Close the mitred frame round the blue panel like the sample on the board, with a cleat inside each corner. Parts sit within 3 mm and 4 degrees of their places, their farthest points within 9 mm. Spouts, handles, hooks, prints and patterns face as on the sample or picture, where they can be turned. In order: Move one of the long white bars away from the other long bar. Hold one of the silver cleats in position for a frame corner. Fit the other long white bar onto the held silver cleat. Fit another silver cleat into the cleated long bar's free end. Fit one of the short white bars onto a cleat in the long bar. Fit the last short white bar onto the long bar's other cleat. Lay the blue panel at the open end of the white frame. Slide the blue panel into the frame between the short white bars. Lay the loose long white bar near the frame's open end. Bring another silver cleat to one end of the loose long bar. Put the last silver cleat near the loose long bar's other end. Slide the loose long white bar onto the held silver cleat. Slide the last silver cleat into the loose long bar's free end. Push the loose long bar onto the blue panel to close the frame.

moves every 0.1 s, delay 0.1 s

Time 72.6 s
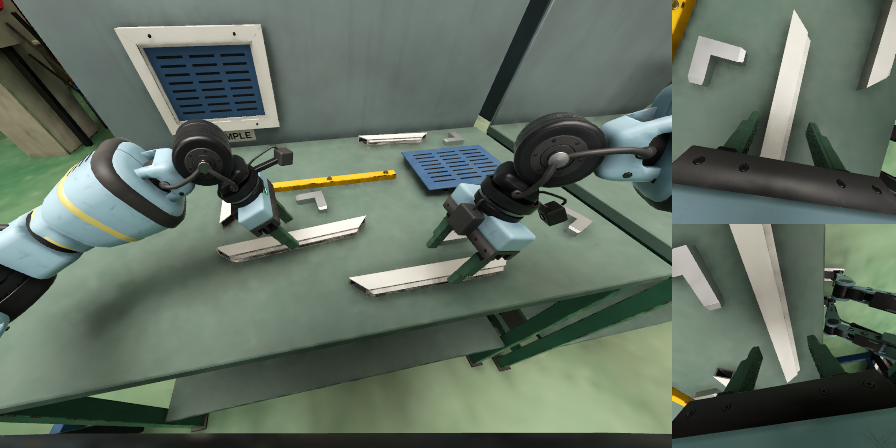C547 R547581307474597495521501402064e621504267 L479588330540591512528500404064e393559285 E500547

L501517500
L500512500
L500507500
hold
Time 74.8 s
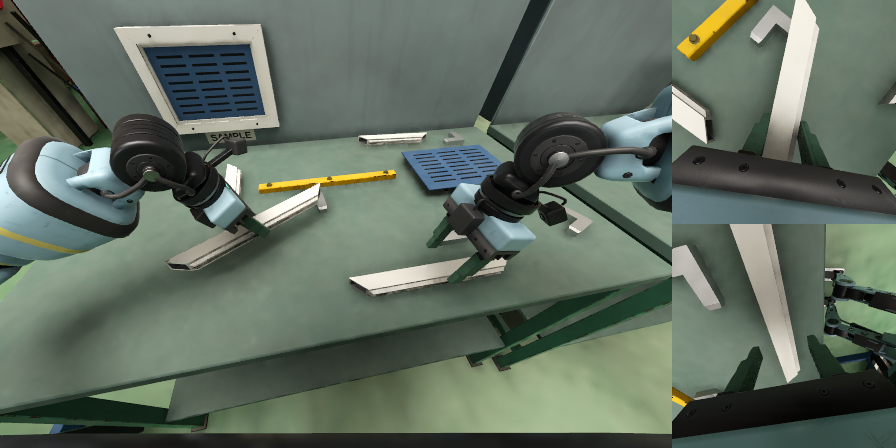C547 R547581307474597495521501402064e621504267 L461583330531591529569500427038e382557276 E500547

L459499498500471500500
L459499498500471500500
L458499498500471500500e483492480
L459499498500471500500e485491482
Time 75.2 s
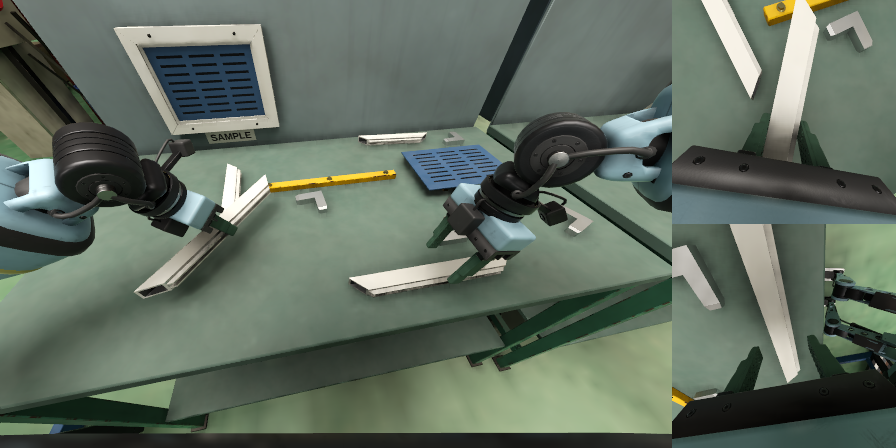C547 R547581307474596495521501402064e621504267 L442583329515590540593500464038e373555267 E500547

L459499497500471500500
L460500497500472500500
L462500498500474500500
L468499498500478500500
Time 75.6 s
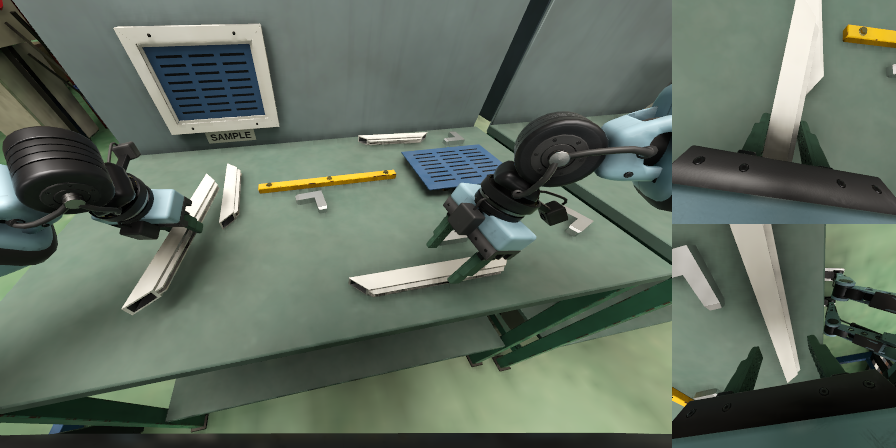C547 R547581307474597495521501402064e621504267 L424582328497590543600500507038e367552259 E500547

L477499499500483500500
L488499499500491501500
hold
L500499500
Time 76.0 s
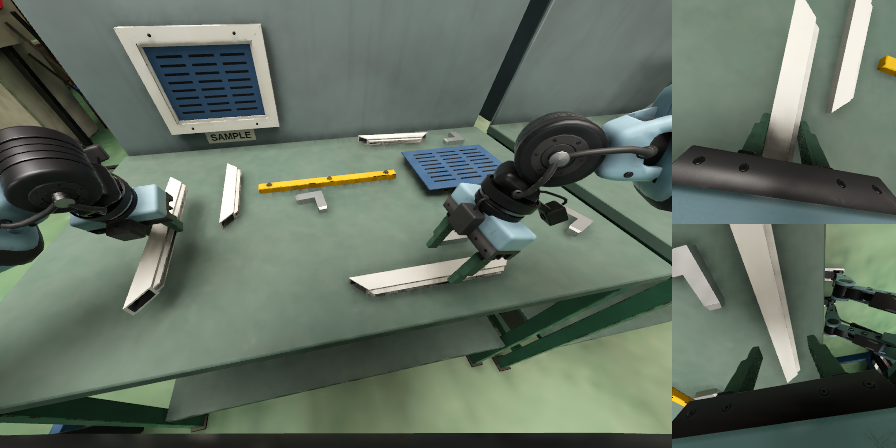C547 R547581307474597495521501402064e621504267 L416582327488590541596500527038e365551256 E500547

hold
L500501500
L500510500499500500500
L500520500
L500523500499500499500
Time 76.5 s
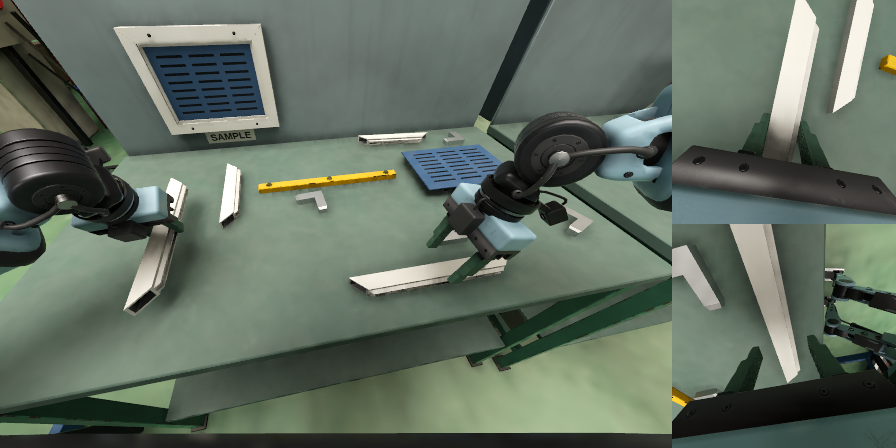C547 R547581307474597495521501402064e621504267 L416584328488591540596501527038e365552256 E500547

L500521500
L500517500
L500513499500500500516
L500507500
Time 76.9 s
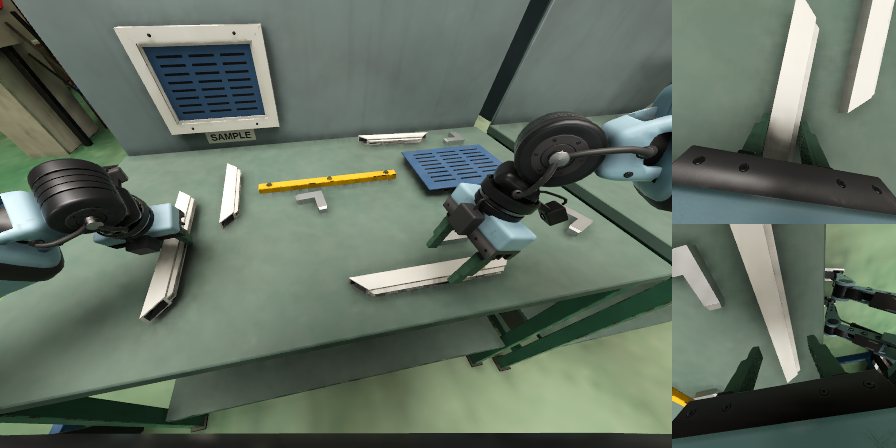C547 R547581307474597495521501402064e621504267 L416594328489591539596500527038e365555255 E500547

hold
hold
hold
hold
L500489499
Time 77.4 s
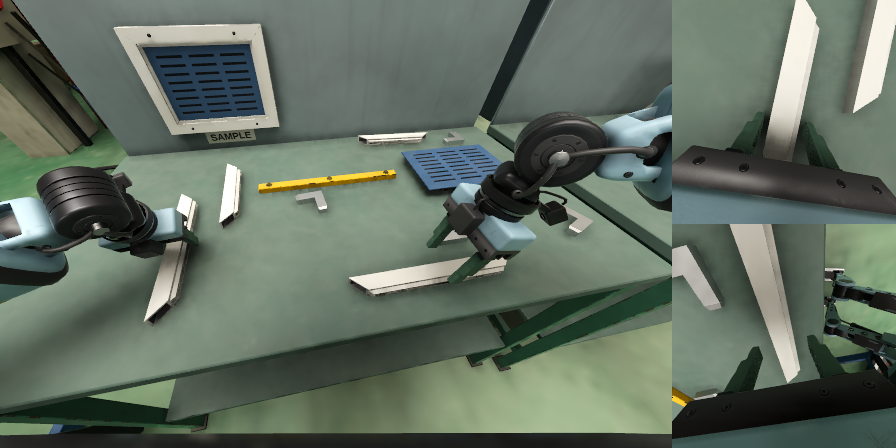C547 R547581307474597495521501402064e621504267 L416596328489591540596500527054e365555254 E500547

L501477500500501500500
L507471504500505500500e503489509
L515473509500510501500
L525482516501517501500
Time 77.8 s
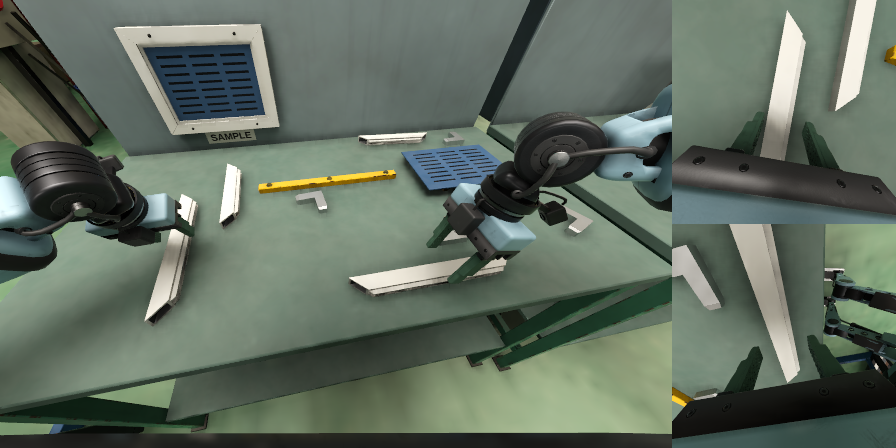C547 R547581307474597495521501402064e621505267 L418586329491591540598500522054e365553256 E500547

L533493521501523500492
L537498523502526499500
L538499523502527500500
L538500522502527500500
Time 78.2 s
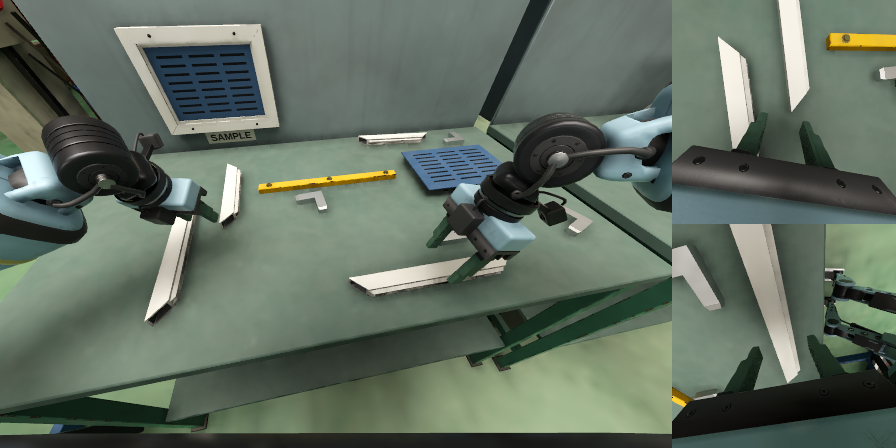C547 R547581307474597495521501402064e621504267 L432583338505590543599500487046e371554265 E500547

L538500522502526499500
L537500523502526499500
L537499523501527499500
L538499523501527499500
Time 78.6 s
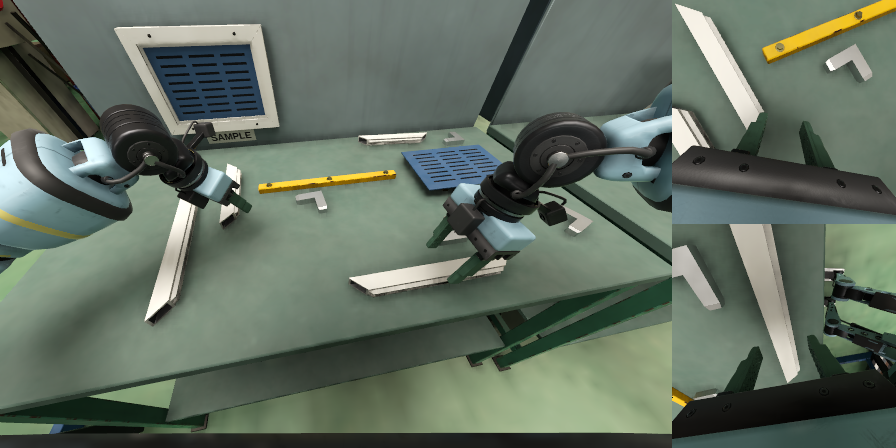C547 R547581307474597495521501402064e621504267 L449583348522589539586500449046e380556275 E500547

L538499523502526499500
L537500522502526498500
L537500522501526498500
L536499522501525499500
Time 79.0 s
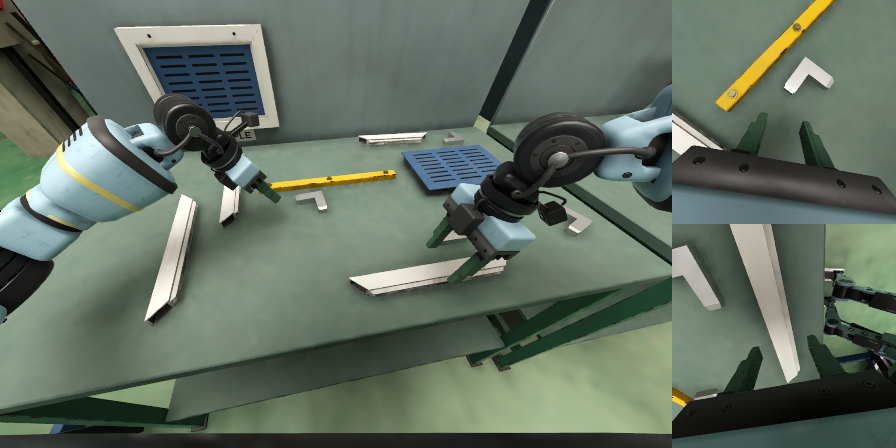C547 R547581307474597495521501402064e621504267 L465583357538588528560499420046e393556285 E500547

L534499520502524499500
L527500516501520499500
L520500512501515499500
L511500506501508499500
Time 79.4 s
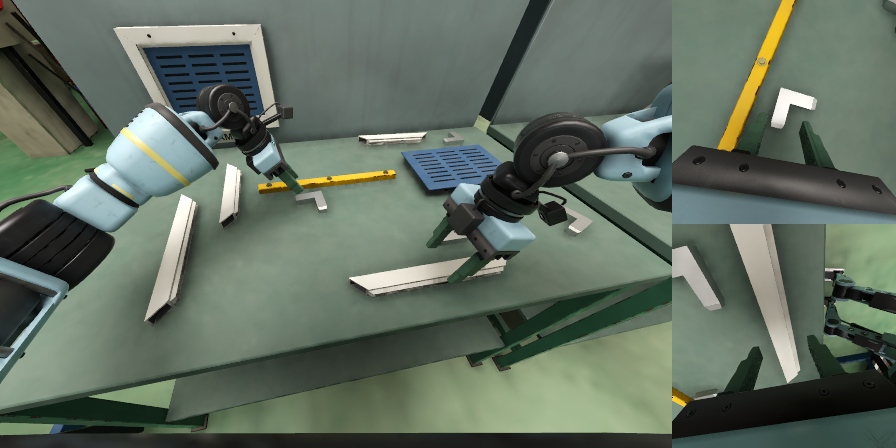C547 R547581307474597495521501402064e621504267 L479583365546587514530499405046e409554294 E500547

L503500502
hold
hold
L499511501
L499522502500499500500
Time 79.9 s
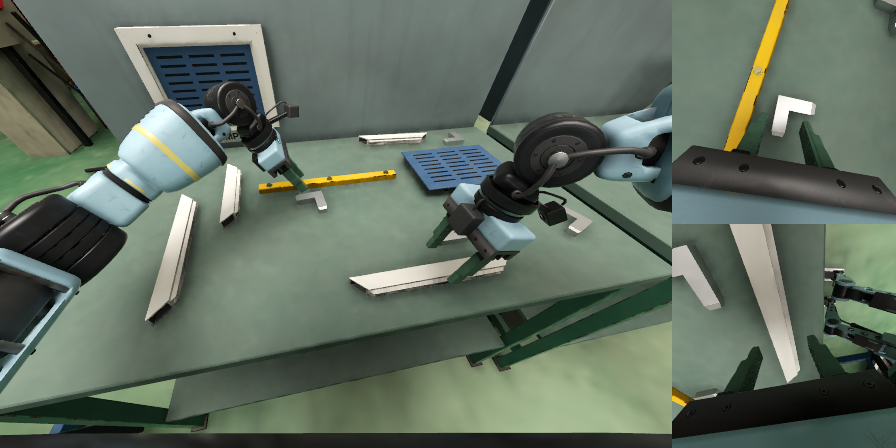C547 R547581307474597495521501402064e621504267 L481583366548587513526500403046e414554296 E500547

L499526502
L500523501
L500518500
L500513500
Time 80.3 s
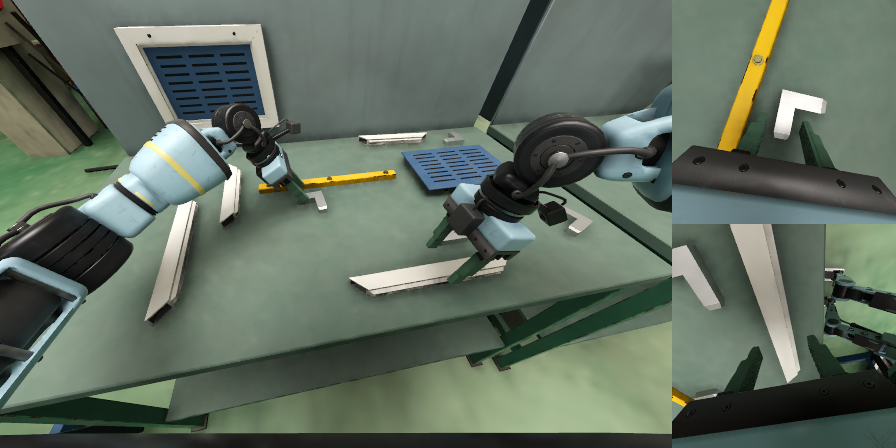C547 R547581307474597495521501402064e621504267 L481592367547587513527500404046e414558295 E500547

L500507500
L500502500
L500500500501500500500
L500500500501500500467
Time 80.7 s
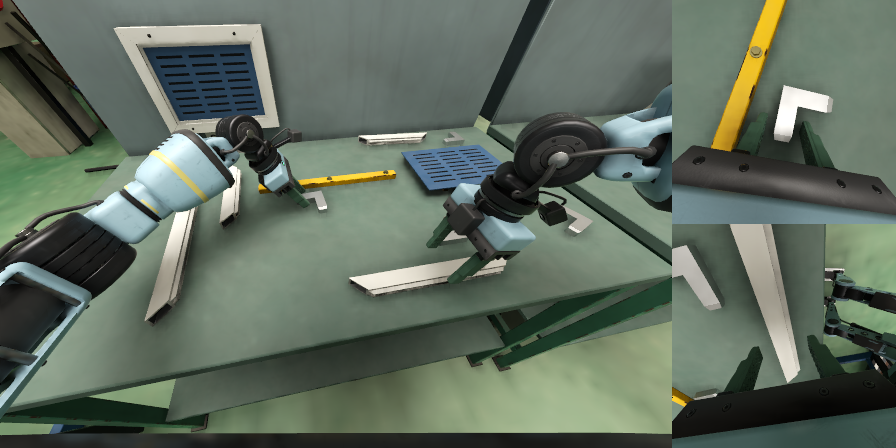C547 R547581307474597495521501402064e621504267 L481596367548587513527500404046e414560294 E500547

hold
hold
hold
hold
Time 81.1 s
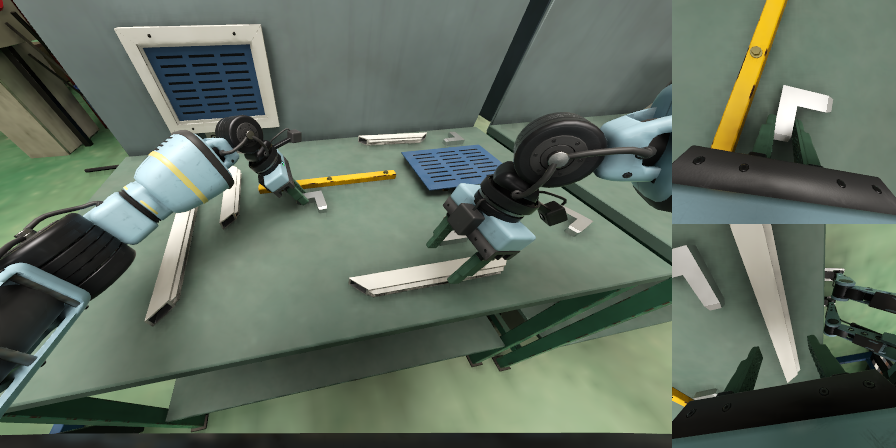C547 R547581307474597495521501402064e621504267 L481596367548587514527501404023e413560294 E500547

hold
R500491500
R500482500
R500474500
R500470500
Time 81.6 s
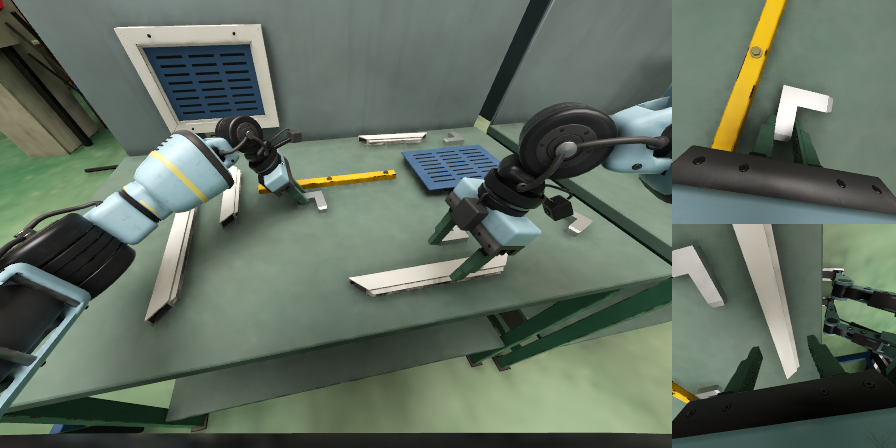C547 R547576307474597495521501402064e621502265 L481596367548587514527501404023e413560294 E500547

R500473500
R500481500
R500491500
R500497500
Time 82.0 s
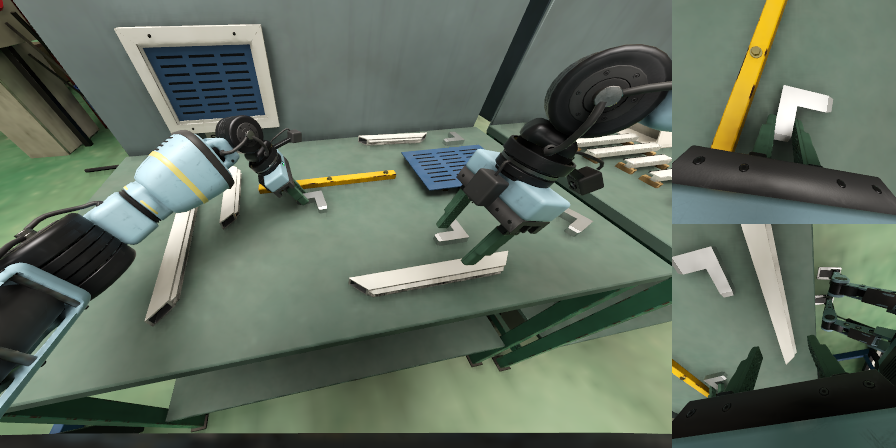C547 R547566307474597495521501402064e621499263 L481596367548587514527501404023e413560294 E500547

hold
hold
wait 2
R503499500500501500500
R507498501500502500500
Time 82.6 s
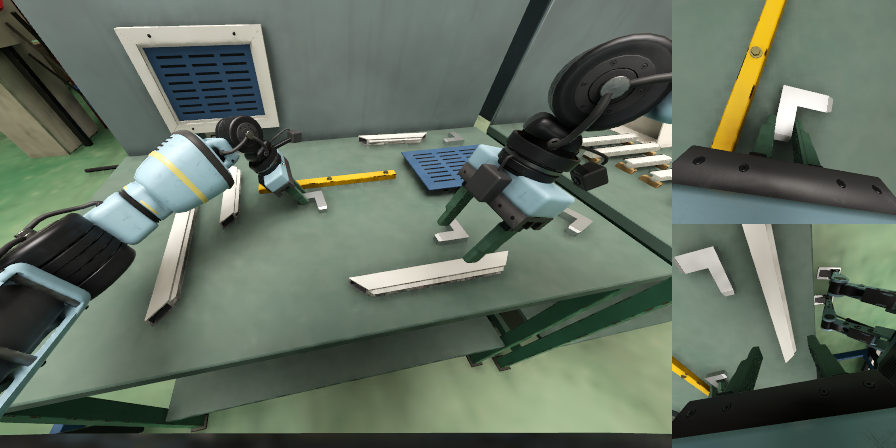C547 R547565307474597495521501402064e621499263 L481596367548587514527501404023e413560294 E500547

R511498502501503499500
R514497502501504499500
R518496502501505499500
R521495502501506498500
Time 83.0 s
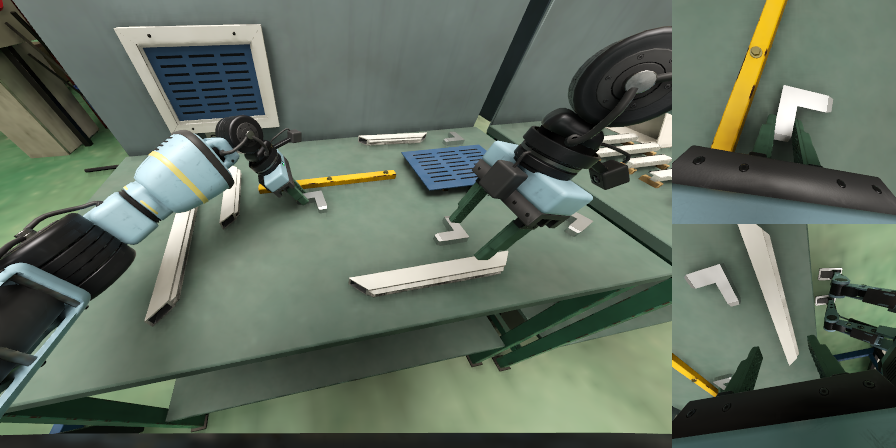C547 R552564308475597498516502401064e623499260 L481596367548587514527501404023e413560294 E500547

R524495501501507498500e510500484
R526494501501508499500e511499481
R528494500501509499500e512501479
R530494499501509499500e513503478
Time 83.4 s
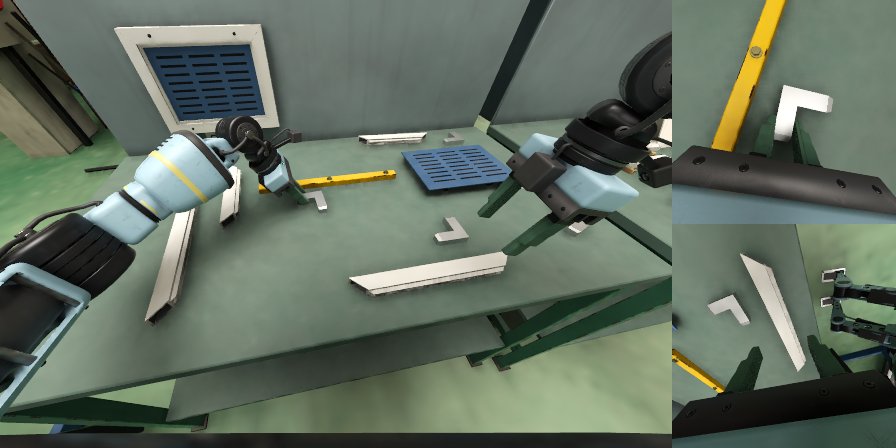C547 R563562308477597502504503400064e628499253 L481596367547587514527501404023e413560294 E500547

R531495497501509500500e514506477
R532496496501510500500e514508476
R532498494500510501500e514510475 L500500500
R530499492500510502500e514513475
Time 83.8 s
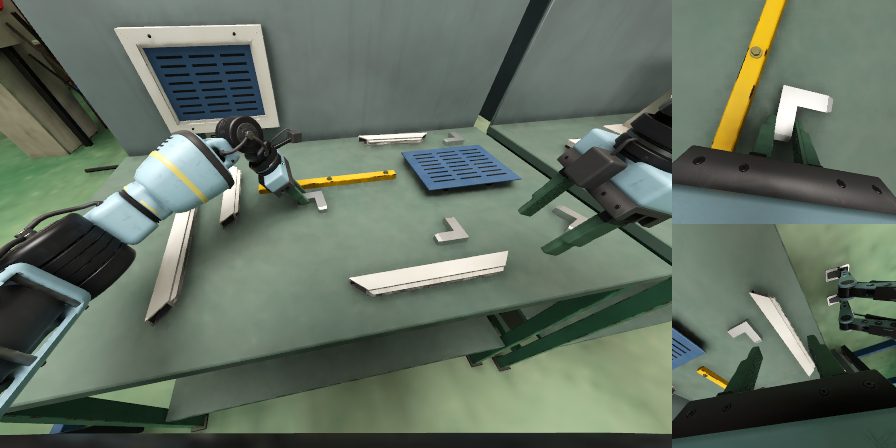C547 R577560307477597506490504401064e634502243 L481596367548587514527501404023e413560294 E500547

R528500491499510502500e514516476
R526502490499510503500e513520477
R524505490499509504500e513523478
R520507490498508505500e512525481
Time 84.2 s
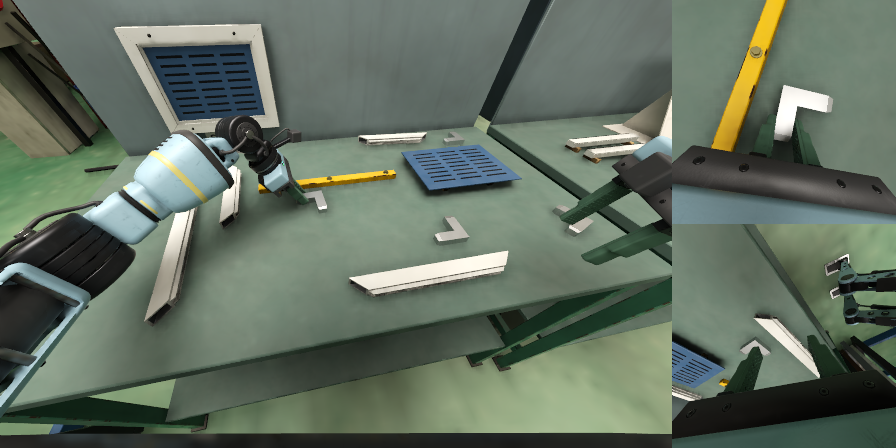C547 R589560303474596509475503403064e640509232 L481596367548587514527501404023e413560294 E500547

R516509490497507506500e510526484
R511512490497506506500e509530487
R505513492498504506500e508534491
R501514493497502507500e506534495
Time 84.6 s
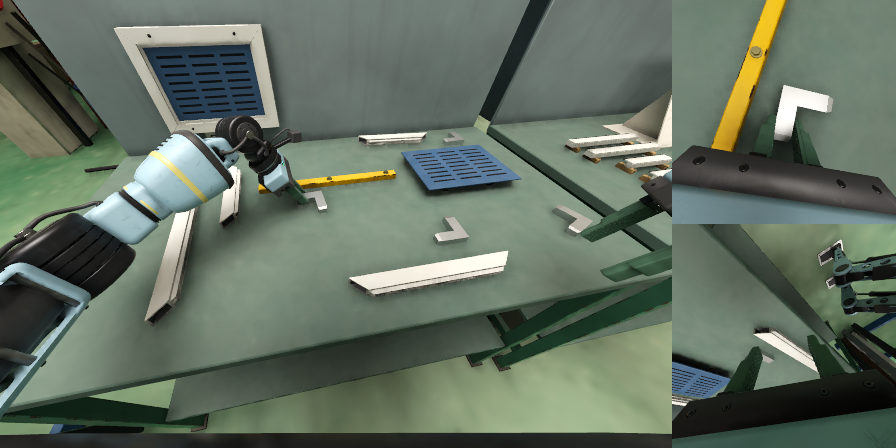C547 R595565299466594509465496406064e645522225 L481596367547587514527501404023e413560294 E500547

R496514495497501507500e504533501
R492514497497500506500e502532506
R488513499497498505500e500533511
R485512501497496504500e498532515
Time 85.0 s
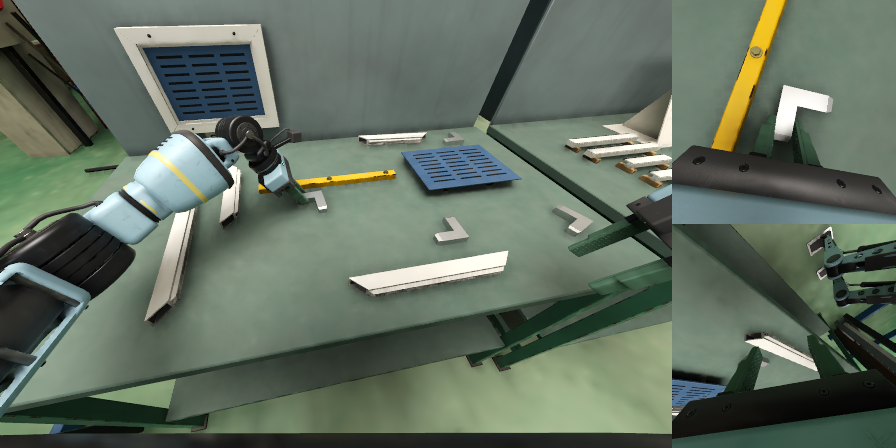C547 R593571297457590505465489407064e647537224 L480596367547587514527501404023e413560294 E500547

R482510503498495503500e496529519
R479510504498494503500e494526522
R477507505499493501500e492523525
R476505507500492500500e490519528
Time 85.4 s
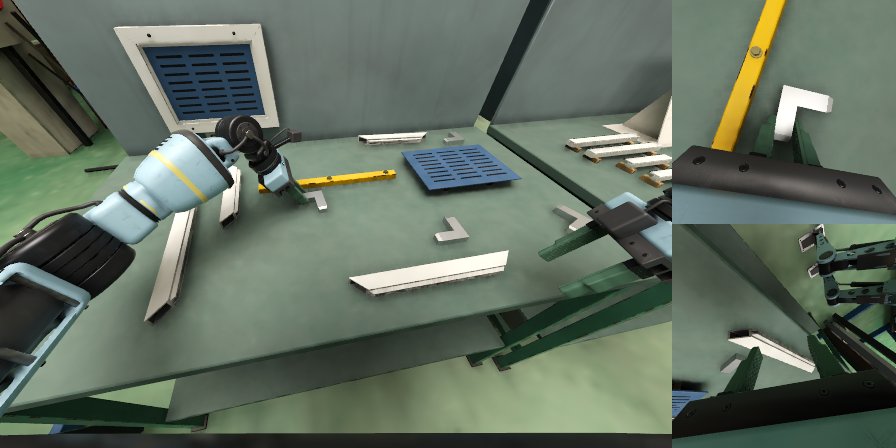C547 R585575298452588499474484405064e645550232 L481596367547587514527501404023e413560294 E500547

R475503507500492499500e489514530
R475501507500491497500e488509532
R475499507501491496500e487506532
R475498507501491495500e486504531
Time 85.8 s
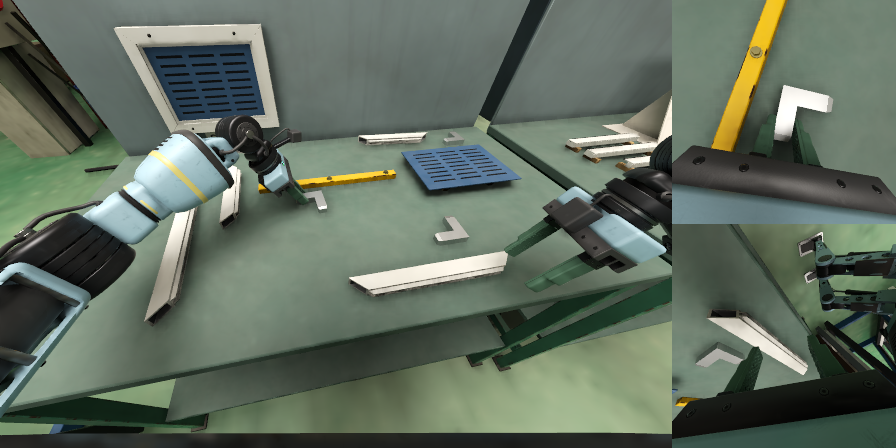C547 R574576301456589493486485402064e641556245 L481596367547587514527501404023e413560294 E500547

R476497506501491494500e485500531
R478495506502491493500e485495530
R479495505503491493500e485493528
R481494505503492492500e485491526
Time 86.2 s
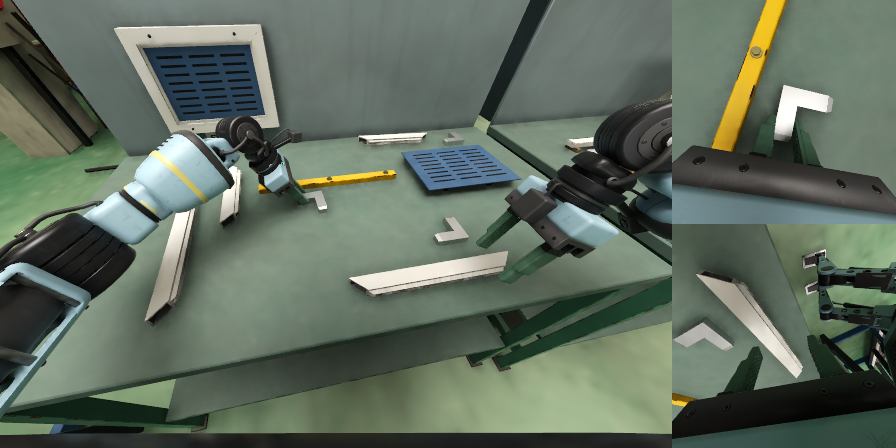C547 R564574304466593490498489401064e634556259 L481596367547587514527501404023e413560294 E500547

R483493504503493492500e484489525
R484493504503493492500e486487522
R486494503504493492500e486486520
R488493504504494492500e486486518
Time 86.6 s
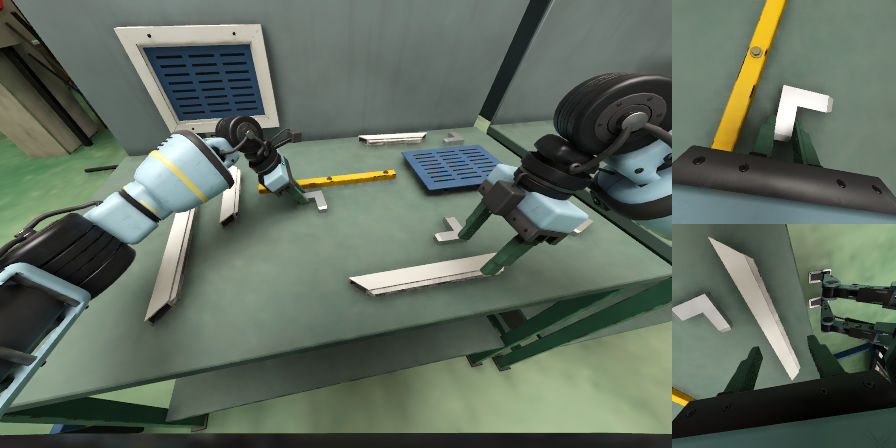C547 R556572306479597491508493401064e627551270 L481596367547587514527501404023e413560294 E500547

R490493503504495492500e488486515
R491493503503496493500e489486513
R492494502503497493500e489487512
R494495502503497494500e490490510
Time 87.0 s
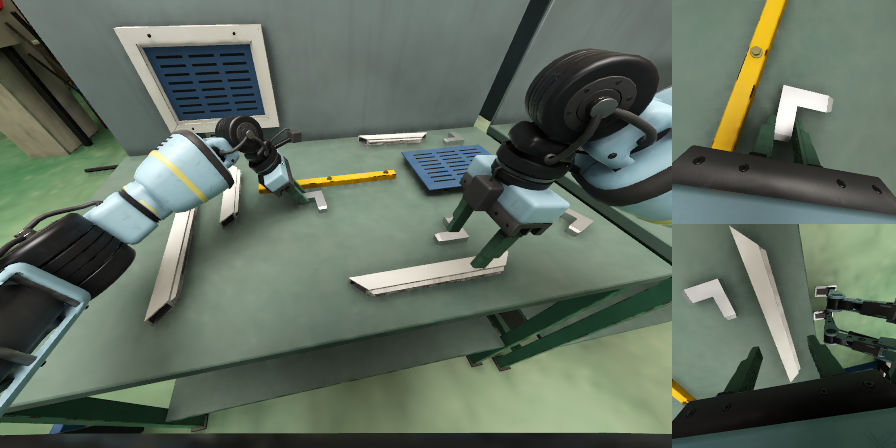C547 R552569307491599495515497401064e622545277 L481596367547587514527501404023e413560294 E500547

R495496502503497495500e491491508
R496496502502498496500e493491506
R497497501502499497500e495492504
R498498500501499497500
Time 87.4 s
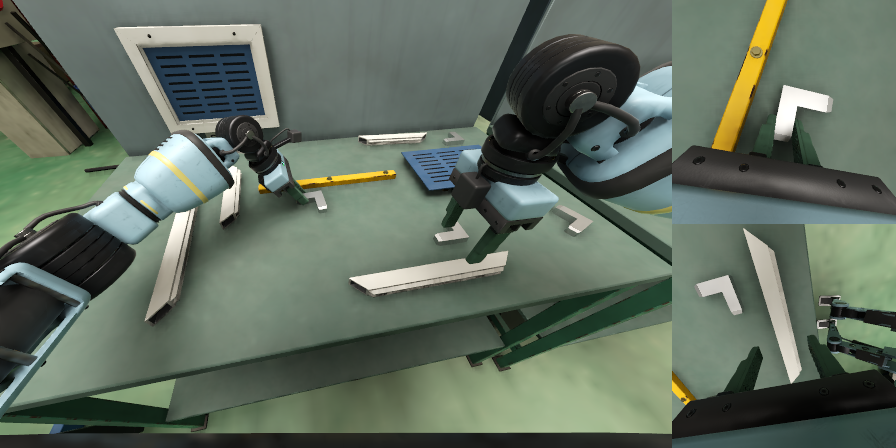C547 R550567308498600499518499402064e618541281 L481596367547587514527501404023e413560294 E500547

hold
R500499501
hold
hold
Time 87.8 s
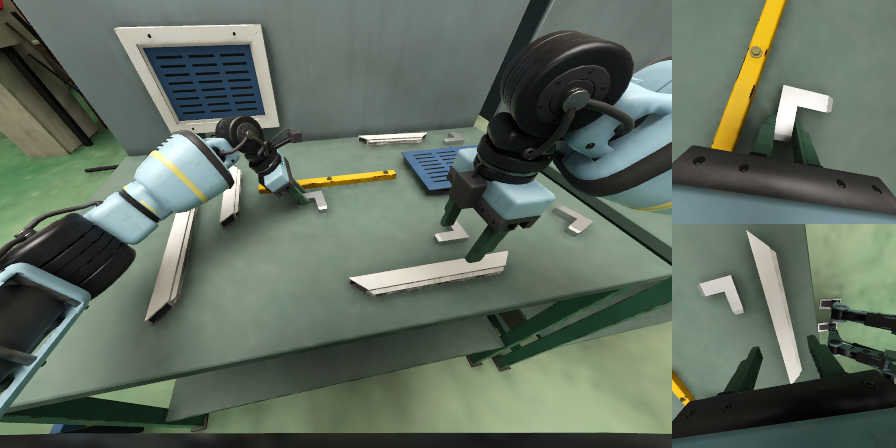C547 R550567308500600500518500402064e617540282 L481596367547587514527501404023e413560294 E500547

R500502500 L500498500
R500509500e504498497 L500488500
R500517500e508495494 L499476499500499500500
R501525499e508495493 L495470495500494500500
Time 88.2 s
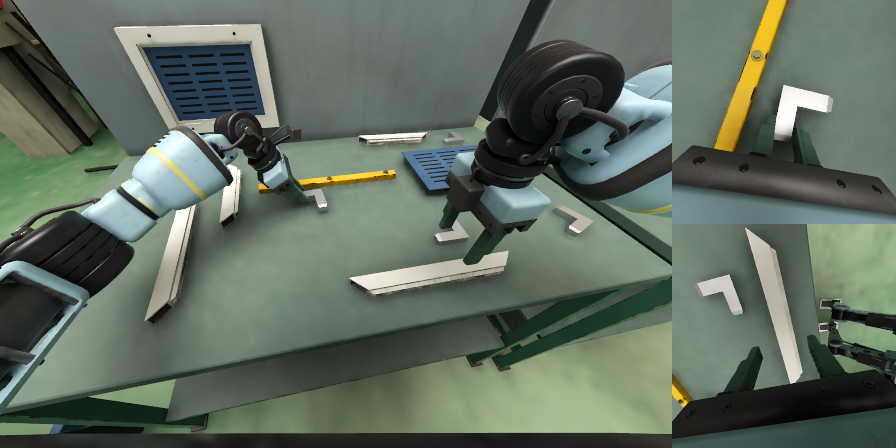C547 R550569308500600500518500402064e617539281 L481593367547587514527501404023e413559294 E500547

R501529499501499501500e508503493 L490472489499487499500
R501526500e507508494 L483483483499480499500
R500519500 L479493477500475500500
R500509500 L477498475500473500500
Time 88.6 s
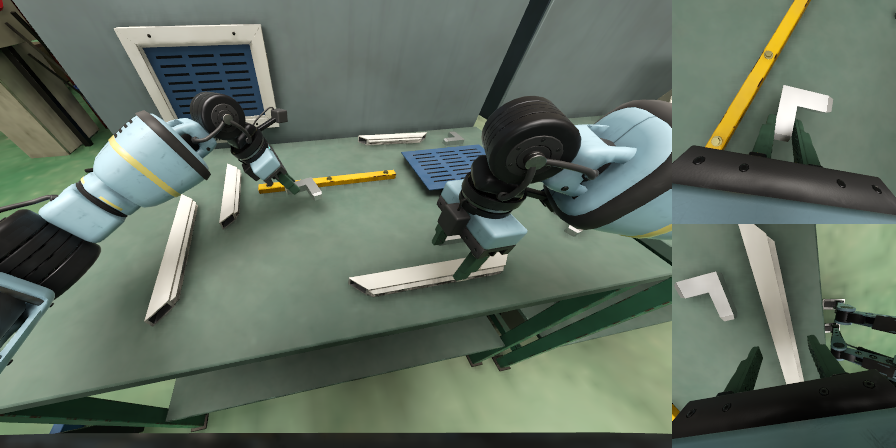C547 R550581308499600500519501402064e620540279 L475583361543587525549500413023e405556292 E500547

R500503499 L477501475499472500500
L477500476499472500500
R500500500 L478499476499472499500
L478500475499472499500
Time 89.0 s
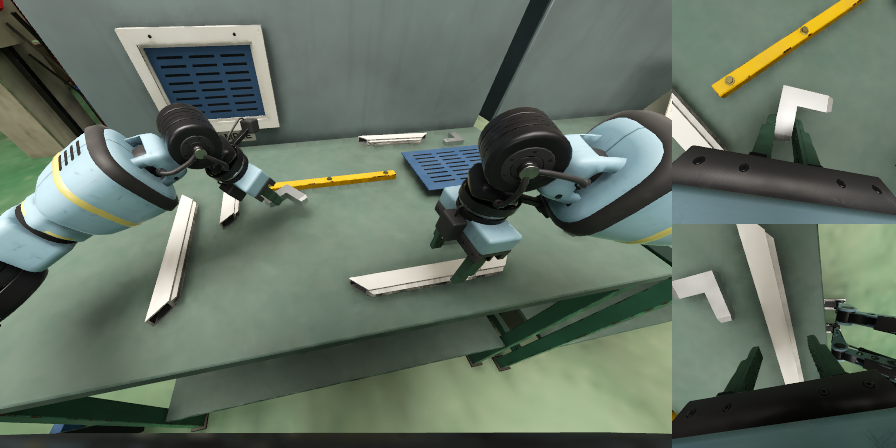C547 R550582308499600500519501402064e620541279 L465583351529587540580501440023e391557284 E500547

L477500476499472500500e485498489
L477500476499472500500e487496491
L478500476500472500500
L478500476500473500500
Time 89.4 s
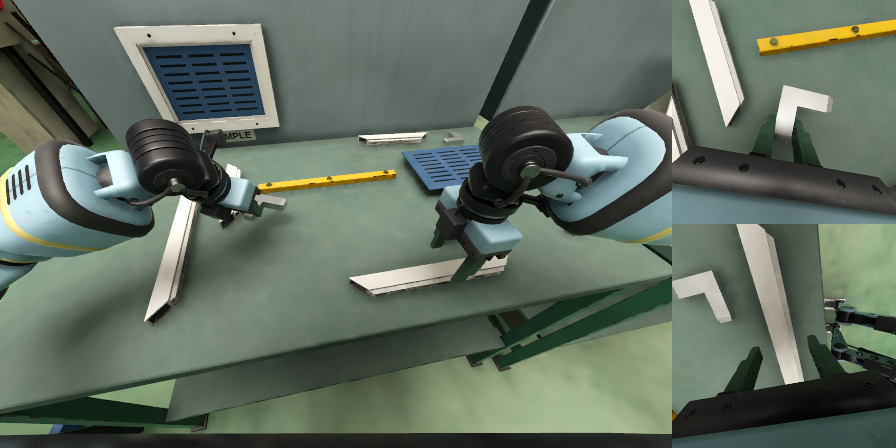C547 R550582308499600500519501402064e620541279 L455583340511587548598500478023e384556278 E500547

L479500478499475500500
L483500482499479500500
L488500487500484500500
L494500493500491500500
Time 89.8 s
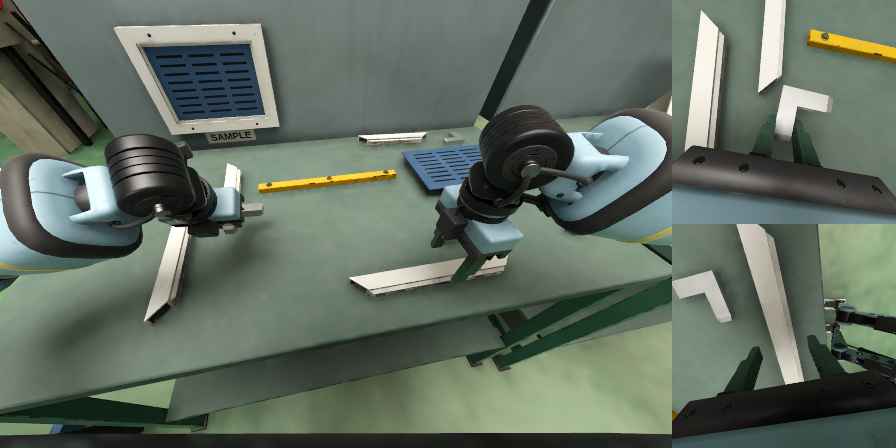C547 R550582308499600500519501402064e620541279 L447583331494587549599500513023e381557276 E500547

hold
L500500500
hold
R500502500
R499511501
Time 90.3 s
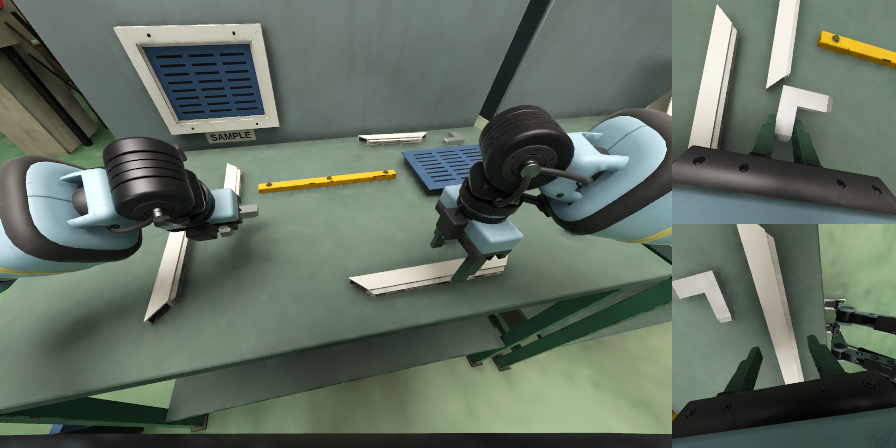C547 R550582308499600500519501402064e620541279 L446583330491587549598500518023e381557276 E500547

R498521501
R499525501
R500524500
R500519500
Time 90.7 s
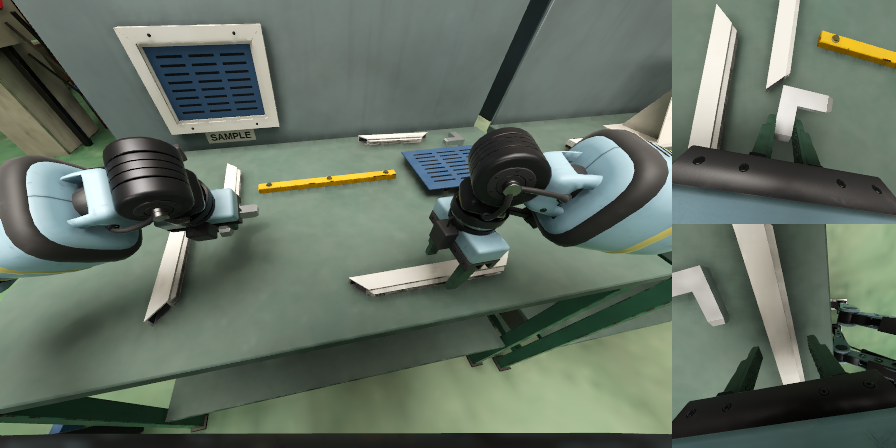C547 R549589308499600500519500402064e620545279 L446583330491587549598500518023e381557276 E500547

R500513500
R500507500
hold
hold
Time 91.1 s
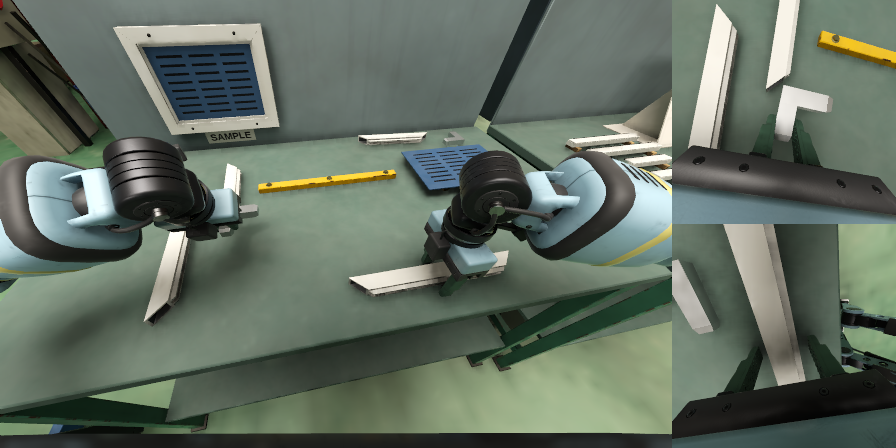C547 R549595308499600500519501402064e620548278 L446583330491587549598500518023e381557276 E500547

R500500500500500500464
hold
hold
hold
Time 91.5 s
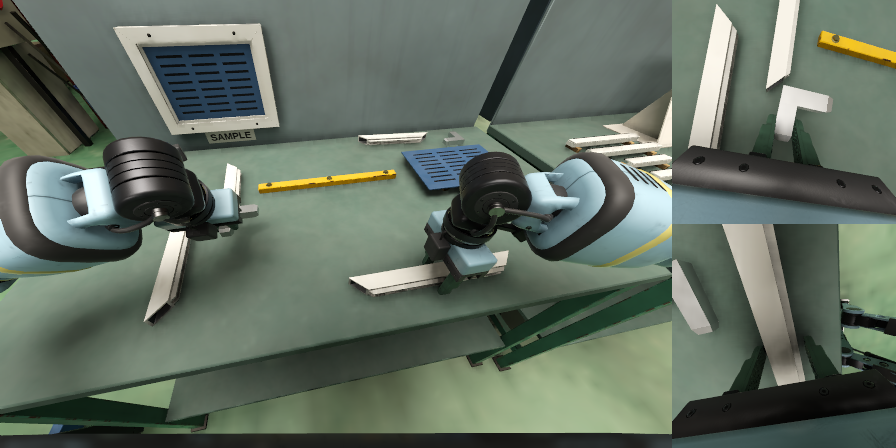C547 R549595308499600500519501402047e620548278 L446583330491587549598500518023e381557276 E500547

hold
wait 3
R500500500500500500526
hold
hold
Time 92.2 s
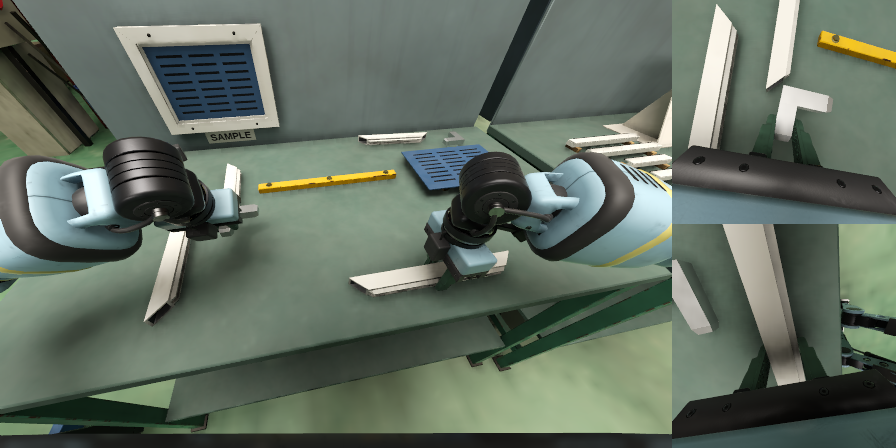C547 R549595308499600500519501402041e620548278 L446583330491587549598500518023e381557276 E500547

hold
hold
hold
R505499501
R515499503
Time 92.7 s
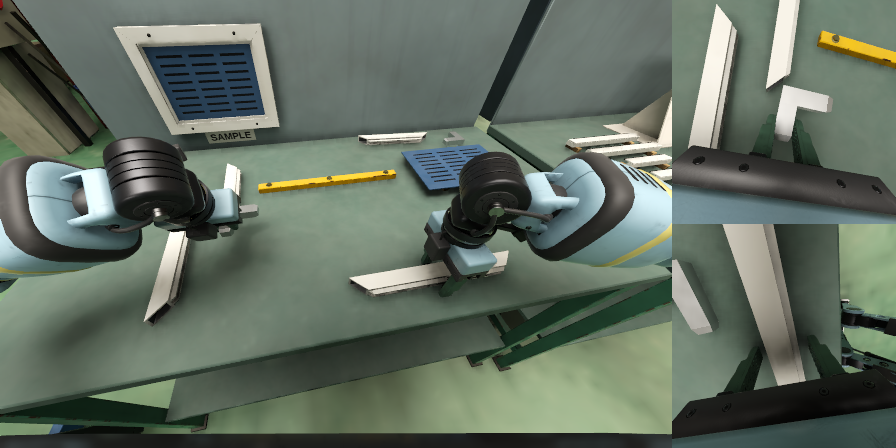C547 R549595308499600500519501402064e620548278 L446583330491587549598500518023e381557276 E500547

R524498505e516494485
R529499505
R528499505
R524500504
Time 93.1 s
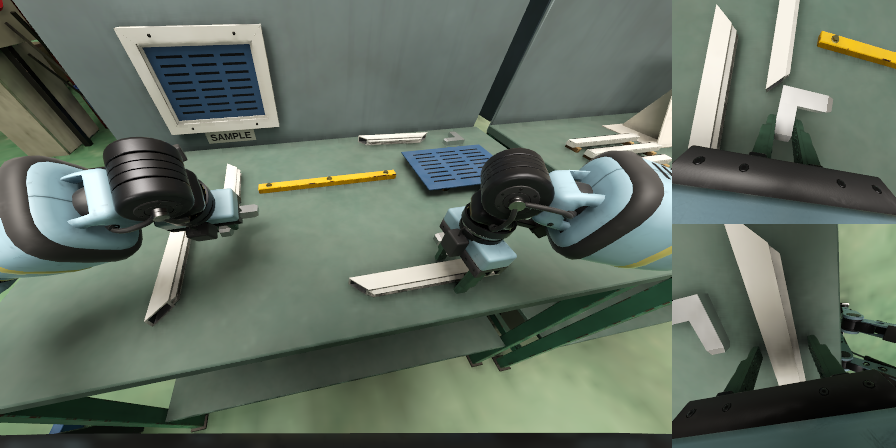C547 R558595310499600500519501402064e626546273 L446583330491587549598500518023e381557276 E500547

R521500504
R520501504
R519502504
R519502503
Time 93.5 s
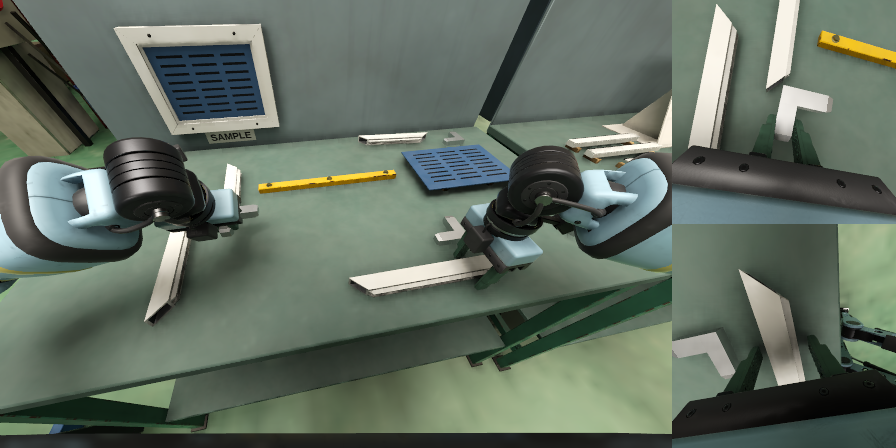C547 R568595312499600500519501402064e631546266 L446583330491587549598500518023e381557276 E500547

R514501502
R507500501
hold
hold
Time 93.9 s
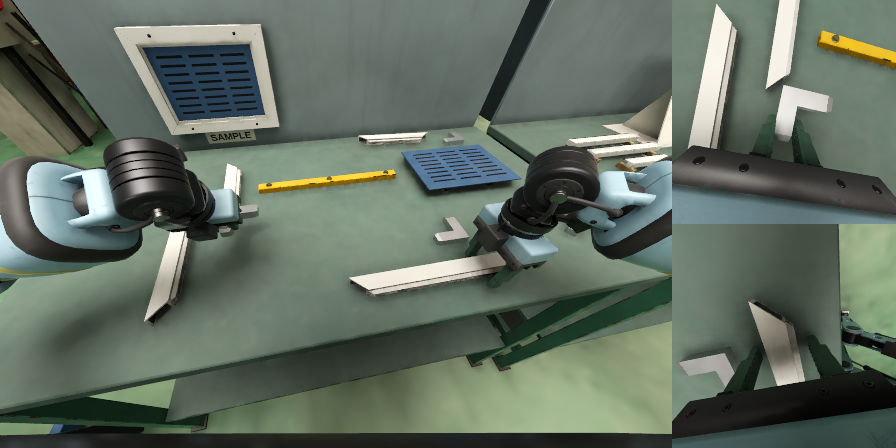C547 R574596313499600501519501402064e633546263 L446583330491587549598500518023e381557276 E500547

R499500500501500500464
hold
R500500500
hold
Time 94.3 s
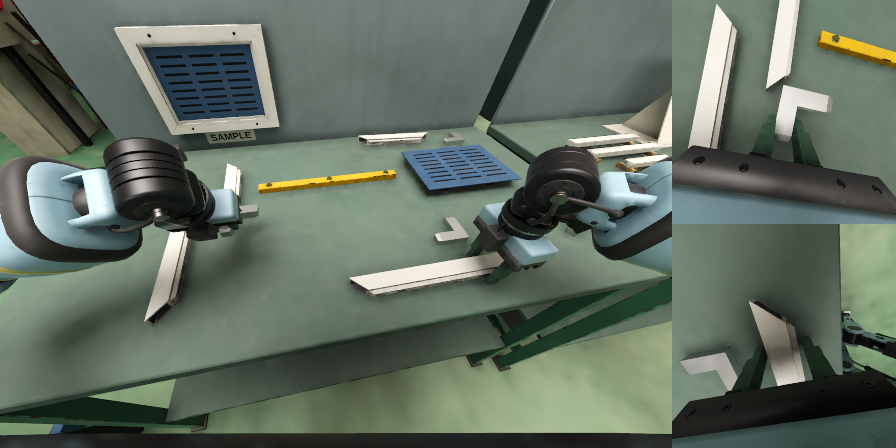C547 R574595313499600501519502402043e633546263 L446583330491587549598500518023e381557276 E500547

hold
hold
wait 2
R500500500500500500526
hold
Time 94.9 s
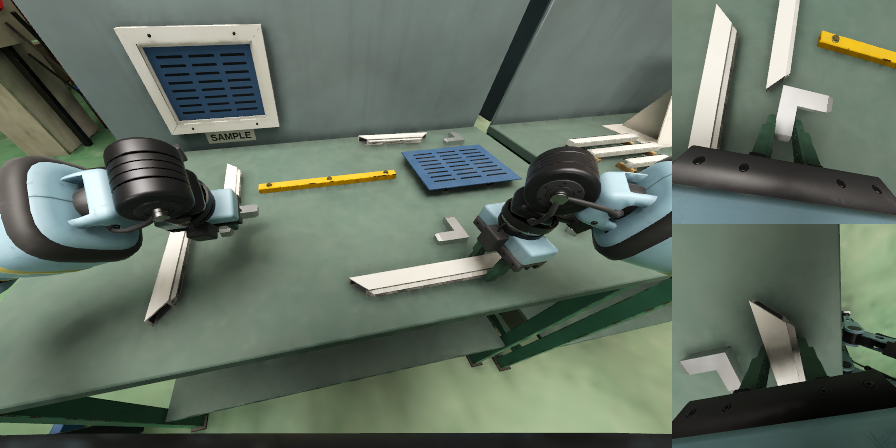C547 R574595313499600501519502402038e633546263 L446583330491587549598500518023e381557276 E500547

hold
hold
R500495500
R500488500
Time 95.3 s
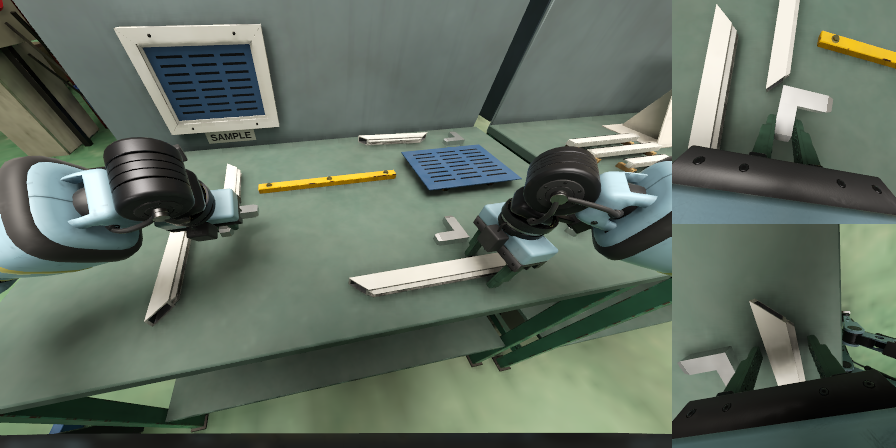C547 R574595313499600501519501402064e633546263 L446583330491587549598500518023e381557276 E500547

R500480500
R500475500
R500475500
R500480500
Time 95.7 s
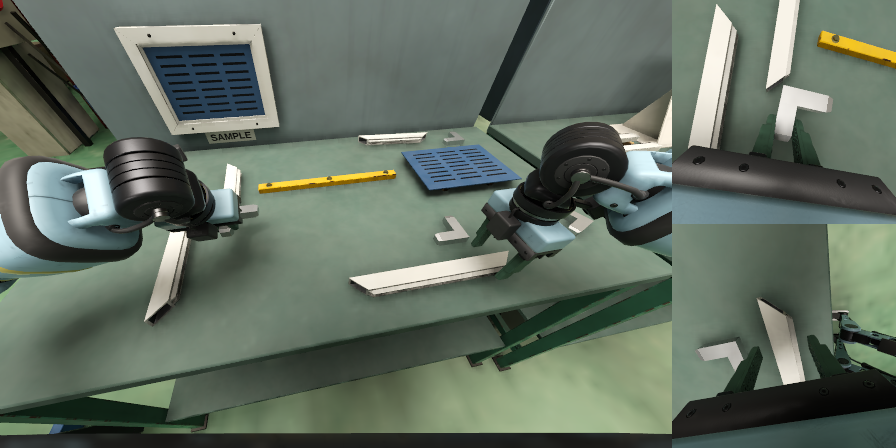C547 R574586313499600502519502402064e633543263 L446583330491587549598500518023e381557276 E500547

R500487500e499492501
R500495499
R500499500
hold
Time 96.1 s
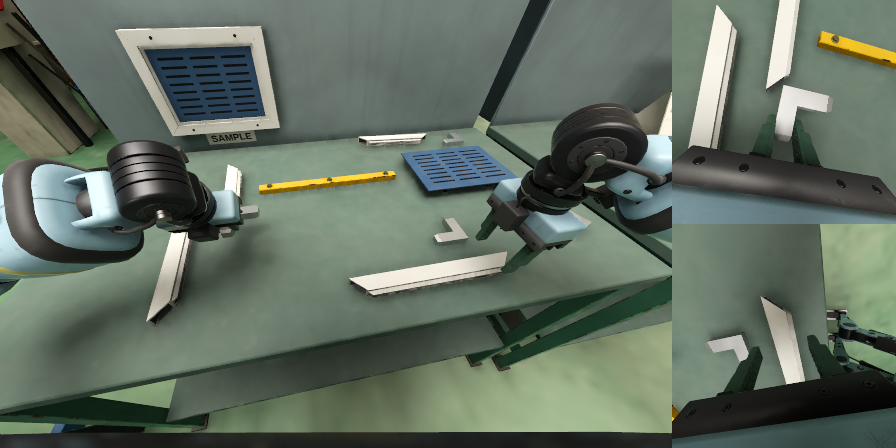C547 R574583313499600501519502402064e633541264 L446584330491587549598500518023e381557276 E500547

hold
R487500497
R472500494 L500498499
R458500492
